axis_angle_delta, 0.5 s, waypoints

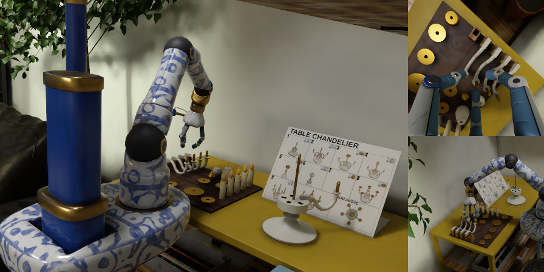R 531 271 150, -4 23 -97, 99 14 -1, 42, tips 0 -29 147, 25 15 147, -25 14 146. Base. Camera -631 -772 582, 75 62 -25, 65 -76 7

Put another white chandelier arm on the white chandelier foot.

position: -1.2 7.5 -4.3; rotation: 0.19 -0.11 -0.98 7.3; thumb: 0.0 0.1 0.0; index: 0.0 0.0 0.0; middle: 0.1 0.0 0.0
base: 0.0 0.0 0.0
